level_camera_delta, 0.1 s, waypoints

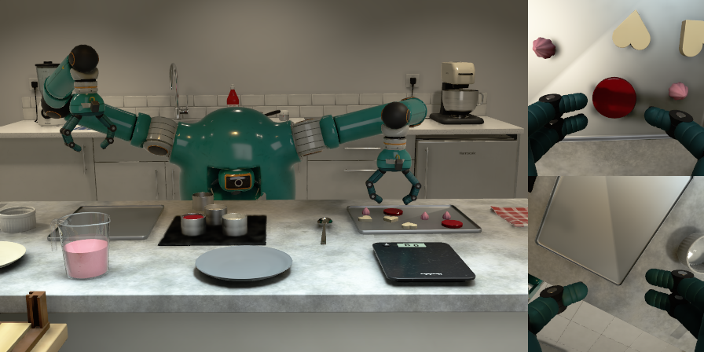R -464 258 1612, 1 100 -1, -83 0 -56, 55, tips 0 -36 135, 12 36 135, -12 36 135. L 343 413 1608, 0 100 -1, -100 0 9, 54, tips 0 36 133, 12 -35 134, -12 -35 135. Base. Camera 448, 0 21 98, 100 1 0

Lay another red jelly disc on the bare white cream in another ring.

R500500500500500500499t500500500i500500500m500500500 L500517500500500500501t500499501i500501500m500501500 B499500500
